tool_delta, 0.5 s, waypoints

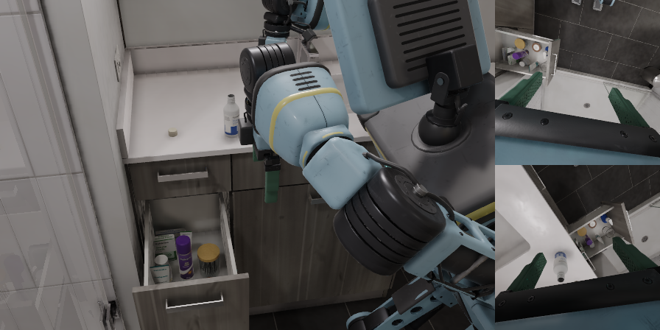R 67 585 1146, -6 99 -16, -13 -17 -98, 110. L 30 530 676, 0 100 0, 16 0 -99, 110. Camera 1681, 0 60 80, 100 0 0

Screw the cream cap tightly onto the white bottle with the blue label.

R471508546495500511500 L500500500
